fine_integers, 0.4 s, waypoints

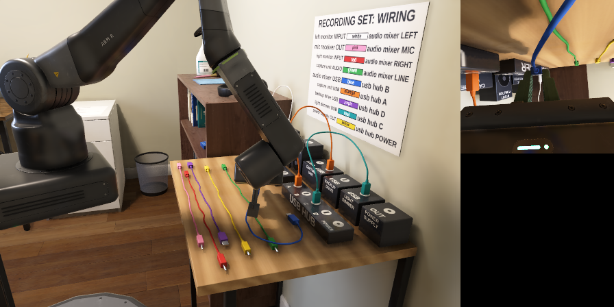R 508 -231 806, 56 66 -51, -77 64 -1, 15. Base. Camera 19 -835 1153, 52 79 -34, 84 -55 0
50786,-23051,80637,-9098,19430,5139,1495,0,0,0

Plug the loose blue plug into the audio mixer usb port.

55474,-7859,82226,-13629,19125,6333,0,-7,-16,-2
